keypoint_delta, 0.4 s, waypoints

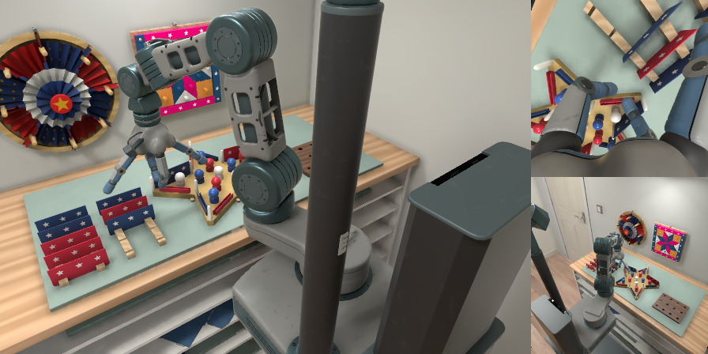R -275 522 794, 0 100 0, -54 0 84, 17, tips 0 -18 157, 124 0 138, 0 18 157, -124 0 138. Base. Camera 630, -1 55 84, 100 1 0

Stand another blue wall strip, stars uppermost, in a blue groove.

R448521438504500496497500503t500499500i500500500m500500500r500500500 B500500500
